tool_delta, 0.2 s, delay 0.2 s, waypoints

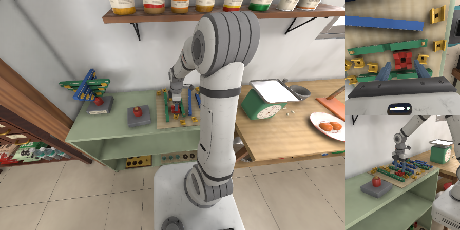R 21 550 520, 0 100 1, 8 1 -100, 63. Base. Camera 610, 0 78 62, 100 0 0

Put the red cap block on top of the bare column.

R499501504500500501500 B499500500
